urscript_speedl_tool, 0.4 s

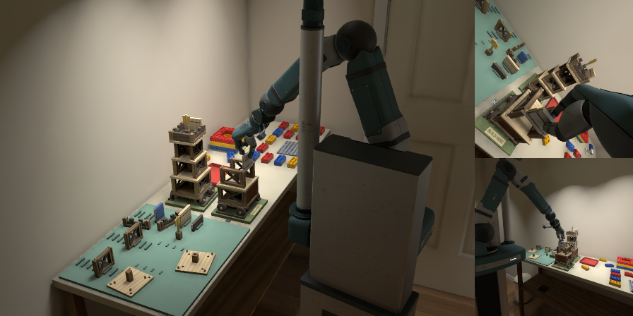R 9 710 1479, 14 97 21, -89 3 46, 0, tips 16 36 124, 16 56 125, 7 45 63. Base. Camera 931, -1 44 90, 100 3 0

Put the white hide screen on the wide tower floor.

speedl(in_tool([0.004, 0.000, 0.006, -0.03, -0.06, -0.05]), a=5)
rq_move(255)
set_thumb([0.000, 0.000, 0.000])
set_index([0.000, 0.000, 0.000])
set_middle([0.000, 0.000, 0.000])
set_base([0.000, 0.000, 0.000])
